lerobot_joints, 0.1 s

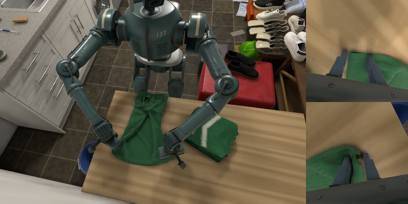R joints 93 20 -114 70 -84 65 72, 573 -123 836, 10 1 -99, -38 -92 -5, 28. L joints 89 28 -108 72 -89 68 73, 573 171 834, 10 0 -100, 45 -89 4, 41. Torso joints 366. Base. Camera 759 190 1738, -46 -16 -87, -19 98 -8
{"right_j1.pos": 92.6, "right_j2.pos": 20.3, "right_j3.pos": -114.1, "right_j4.pos": 70.3, "right_j5.pos": -83.8, "right_j6.pos": 64.8, "right_j7.pos": 71.7, "right_grip.pos": 25, "left_j1.pos": 89.2, "left_j2.pos": 27.6, "left_j3.pos": -108.0, "left_j4.pos": 72.4, "left_j5.pos": -89.2, "left_j6.pos": 68.4, "left_j7.pos": 72.7, "left_grip.pos": 37, "t1.pos": 365.6, "forward.pos": 0.0, "left.pos": 0.0, "turn_left.pos": 0.0}

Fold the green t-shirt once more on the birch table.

{"right_j1.pos": 92.5, "right_j2.pos": 20.2, "right_j3.pos": -114.1, "right_j4.pos": 70.1, "right_j5.pos": -83.8, "right_j6.pos": 64.8, "right_j7.pos": 71.6, "right_grip.pos": 24, "left_j1.pos": 88.8, "left_j2.pos": 27.5, "left_j3.pos": -107.9, "left_j4.pos": 72.2, "left_j5.pos": -89.3, "left_j6.pos": 67.7, "left_j7.pos": 72.6, "left_grip.pos": 34, "t1.pos": 365.4, "forward.pos": -0.1, "left.pos": -0.1, "turn_left.pos": 0.0}
